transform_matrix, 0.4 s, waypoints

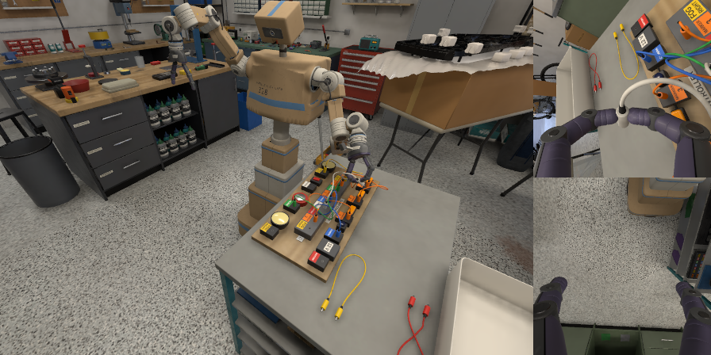R 430 -290 1223, 2 0 -100, 0 100 0, 126, tips 0 -74 146, 0 74 147. L 405 593 1024, 66 41 -62, -20 -70 -68, 8, tips 0 13 130, 0 -11 130. Base. Camera 1141 713 1551, -65 -47 -60, -59 81 0
right matrix: -1.000 0.002 0.022 0.430 0.001 1.000 -0.002 -0.290 -0.022 -0.002 -1.000 1.223; gripper: 0.126; thumb: 0.000 -0.074 0.146; index: 0.000 0.074 0.147
left matrix: 0.719 -0.203 0.665 0.405 -0.581 -0.700 0.414 0.593 0.381 -0.684 -0.622 1.024; gripper: 0.008; thumb: 0.000 0.013 0.130; index: 0.000 -0.011 0.130
base: 0.000 0.000 0.000

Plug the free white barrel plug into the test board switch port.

right matrix: -1.000 0.001 0.022 0.430 0.001 1.000 -0.002 -0.290 -0.022 -0.002 -1.000 1.223
left matrix: 0.692 0.167 0.702 0.420 -0.227 -0.873 0.432 0.564 0.685 -0.458 -0.566 1.025; gripper: 0.000; thumb: 0.000 -0.006 0.116; index: 0.000 0.018 0.106
